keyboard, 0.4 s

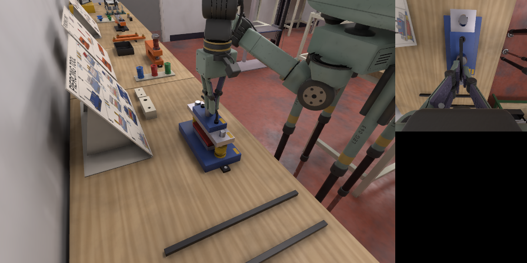R 50 313 495, 1 100 -1, 90 0 44, 5. Base. Camera 477, 2 64 77, 100 -3 0

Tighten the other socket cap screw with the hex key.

> d12 w2 e26 x4
